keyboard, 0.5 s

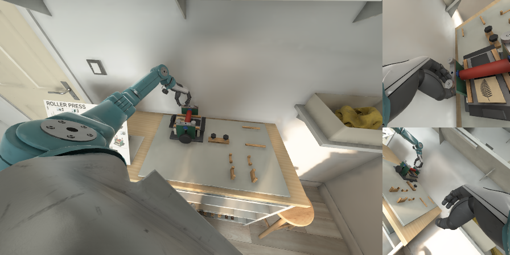R 499 339 45, -11 88 45, -21 -47 86, 40, tips 15 19 125, 24 74 126, 6 74 125. L -49 465 632, 0 100 0, -93 0 -37, 26, tips 15 -26 124, 24 -67 126, 6 -67 125. Base. Head 41 47. Camera 1503, 0 73 68, 100 0 0

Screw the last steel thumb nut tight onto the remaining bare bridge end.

L> a1 f1 q42 z2
